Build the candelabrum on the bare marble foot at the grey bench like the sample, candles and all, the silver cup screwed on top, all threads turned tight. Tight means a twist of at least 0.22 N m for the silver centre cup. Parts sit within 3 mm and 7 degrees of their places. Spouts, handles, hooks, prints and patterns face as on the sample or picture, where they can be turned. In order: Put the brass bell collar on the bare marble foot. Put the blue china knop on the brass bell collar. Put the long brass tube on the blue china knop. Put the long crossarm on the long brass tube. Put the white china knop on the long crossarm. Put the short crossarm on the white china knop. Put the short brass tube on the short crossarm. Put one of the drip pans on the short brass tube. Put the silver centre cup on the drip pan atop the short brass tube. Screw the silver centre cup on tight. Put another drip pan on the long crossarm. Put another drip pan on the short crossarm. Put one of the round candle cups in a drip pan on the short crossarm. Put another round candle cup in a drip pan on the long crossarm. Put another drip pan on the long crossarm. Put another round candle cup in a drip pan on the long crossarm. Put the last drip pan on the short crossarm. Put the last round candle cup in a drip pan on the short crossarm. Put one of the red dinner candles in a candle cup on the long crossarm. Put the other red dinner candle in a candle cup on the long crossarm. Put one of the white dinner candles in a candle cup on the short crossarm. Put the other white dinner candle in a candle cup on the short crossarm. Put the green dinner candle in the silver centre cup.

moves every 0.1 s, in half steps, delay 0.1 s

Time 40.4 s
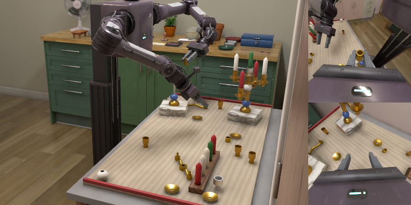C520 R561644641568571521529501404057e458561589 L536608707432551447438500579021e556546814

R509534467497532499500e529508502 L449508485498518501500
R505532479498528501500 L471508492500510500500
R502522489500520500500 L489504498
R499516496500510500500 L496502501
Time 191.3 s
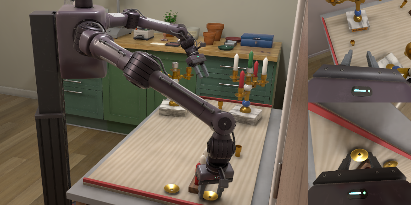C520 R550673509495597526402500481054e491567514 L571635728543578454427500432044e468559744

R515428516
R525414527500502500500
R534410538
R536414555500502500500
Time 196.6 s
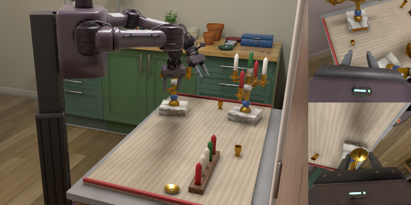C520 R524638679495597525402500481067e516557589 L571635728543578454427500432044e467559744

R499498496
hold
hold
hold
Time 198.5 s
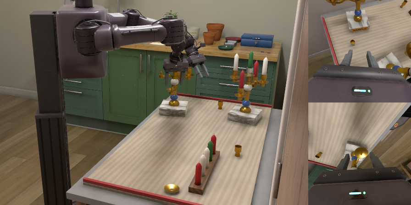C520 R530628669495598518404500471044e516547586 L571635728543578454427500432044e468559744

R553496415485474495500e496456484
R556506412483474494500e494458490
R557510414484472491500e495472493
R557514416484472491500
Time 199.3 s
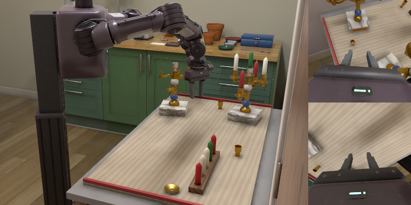C520 R554634635504600494423500436044e516537578 L571635728543578454427500432044e467559744

R557530420486472486500
R555532421488472485500
R555534421488472485500
R553536421489472483500e507526469
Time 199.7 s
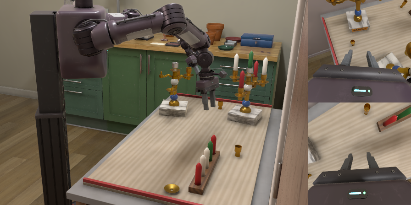C520 R569643615518597486441500420044e516538573 L571635728543578454427500432044e467559744

R554538423489472483500e507538457
R554538423491470482500e506546448
R552540424491470482500e501556437
R549542423493472481500e495554433
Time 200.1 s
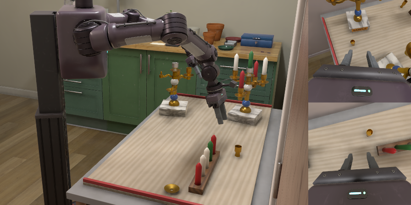C520 R579650601532593485458500409044e517547560 L571635728543578454427500432044e467559744

R549542423493472481500e492548441
R542538432495474482500e492542445
R535534446496478484500e492530462
R522524463498484490500e493522477
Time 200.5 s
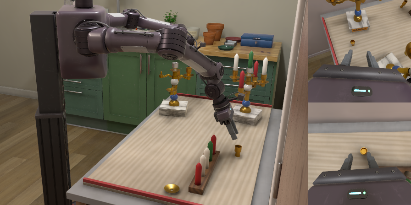C520 R589660585547588489477500403044e515555548 L571635728543578454427500432044e467559744

R511516479500490494500e495518487
R503506490e499514498
Le510504494
R498498501e502506506
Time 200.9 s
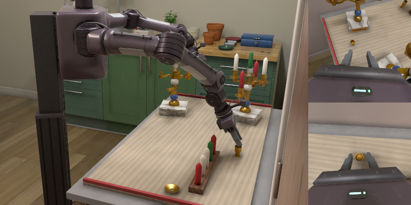C520 R591661583549587490480500402044e514557545 L571634728543578454427500432044e467559744

hold
hold
hold
hold
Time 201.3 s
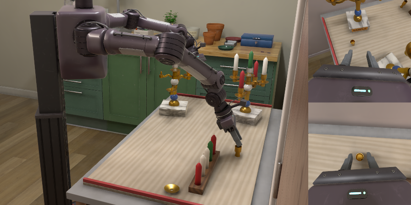C520 R591662583549587490480500402044e514558545 L571635728543578454427500432044e467559744

hold
R498498501
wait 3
R497506499
R497516499
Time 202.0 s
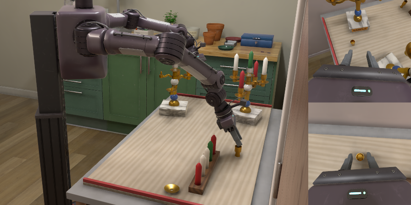C520 R591663584549587490480500402044e514558545 L571635728543578454427500432044e467559744

R497530499
R497536499
R497530497
R497520499
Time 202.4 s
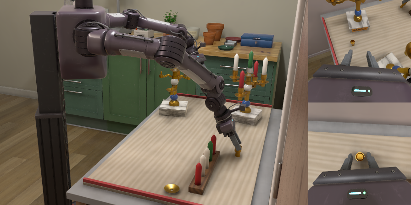C520 R591669583549587490480500402044e514562547 L571635728543578454427500432044e467559744

hold
hold
R497498497500500500476
hold
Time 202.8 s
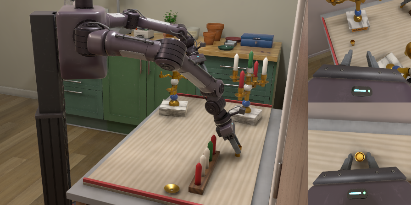C520 R591671583549587490480500402044e514563548 L571635728543578454427500432044e467559744

hold
hold
hold
hold
hold
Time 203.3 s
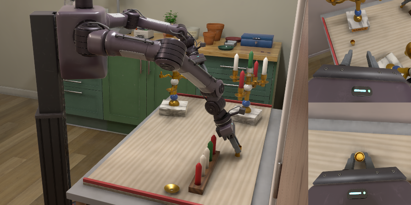C520 R591671583549587490480500402028e514563548 L571635728543578454427500432044e467559744

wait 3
R497488499
R496476501
R489460515500496500500
R476450533500488500500
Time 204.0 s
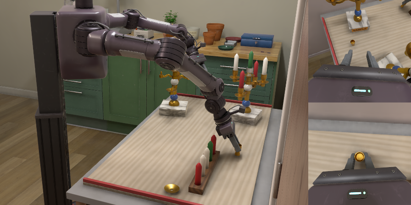C520 R590668584549587490480500402028e514560546 L571635728543578454427500432044e467559744

R461452554500482500500
R450458571500480500500
R446460581500478500500
R447458585500478500500
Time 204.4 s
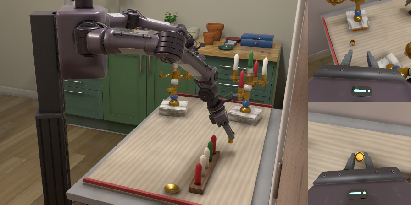C520 R581658597550587497494500400028e514554546 L571635728543578454427500432044e467559744

R446460583500478500500
R446458581500478500500
R445458579500478500500
R445456579500478500500
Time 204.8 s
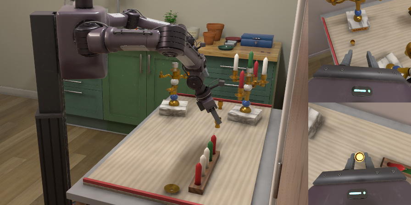C520 R570649616550587505511500401028e515550551 L571635728543578454427500432044e467559744

R445458579500478500500
R443460580500478500500e506478543
R442460578500478500500
R441460579500478500500
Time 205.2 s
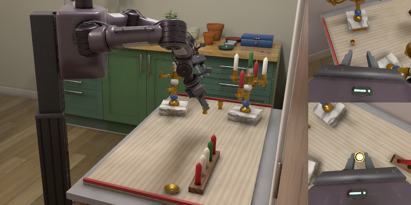C520 R558640634548587513528500404028e517546559 L571635728543578454427500432044e467559744

R441462579500478500500
R440464577501480502500
R438464578503480501500
R436466578502478499500e497484559
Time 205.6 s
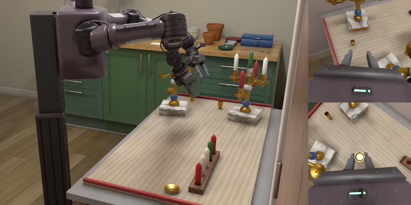C520 R544631655544587522545500410028e517543570 L571635728543578454427500432044e467559744

R434470579500478500500e495484564
R435474577500480500500e492490563
R441480568500482500500
R450486558502484499500
